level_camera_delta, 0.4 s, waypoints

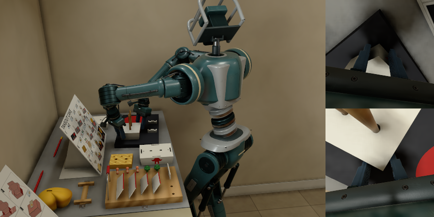R -150 783 1629, -19 97 -17, -66 0 75, 39. L -246 783 1516, 20 96 17, -65 0 76, 37. Base. Camera 836, -1 38 92, 100 2 0

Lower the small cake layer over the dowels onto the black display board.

R504506497499499501529 L497505501502500500531 B500500500
